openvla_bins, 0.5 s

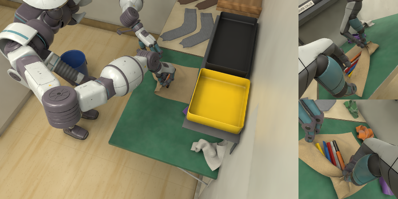R 74 -99 1345, -7 58 81, 92 -28 28, 0, tips 18 51 153, 30 61 154, 4 59 154. L 17 -243 1428, 26 71 65, -70 -32 63, 50, tips 21 -23 153, 30 -93 155, 6 -93 155. Base. Camera 1918, -1 -56 -83

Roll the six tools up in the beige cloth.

128 128 128 128 128 128 0 128 128 128 128 128 128 128 128 128 133 129 132 142 147 167 114 128 129 128 128 127 128 128 127 128 128 128 128
